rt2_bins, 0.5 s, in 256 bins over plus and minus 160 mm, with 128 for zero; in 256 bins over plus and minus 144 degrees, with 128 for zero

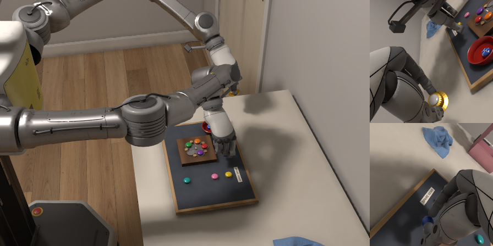R 690 -13 46, 2 -4 -100, 36 -93 4, 3, tips 17 36 122, 19 64 124, 7 47 73, -11 44 65. L 723 224 106, 38 -11 -92, -27 94 -23, 11, tips 15 -30 134, 16 -68 136, 7 -48 68, -11 -46 60. Base. Camera 607 -1011 1082, -3 74 -68, 100 2 -2

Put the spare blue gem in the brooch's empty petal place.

0 73 133 150 129 128 144 255 128 132 127 129 123 126 128 128 125 128 129 125 128 128 128 128 128 128 255 128 128 128 128 128 128 128 128 128 128 128 128 128 128 128
